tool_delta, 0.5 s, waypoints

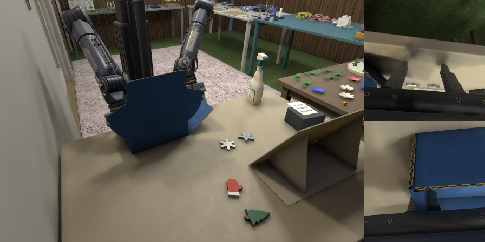R -223 539 677, 21 89 -41, 88 1 48, 8. L 72 539 913, 31 74 -59, 89 0 46, 61. Base. Camera 1186, -1 55 83, 100 2 0

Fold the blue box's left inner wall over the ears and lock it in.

R503496506503497500492 L478472471511499488500 B500500500
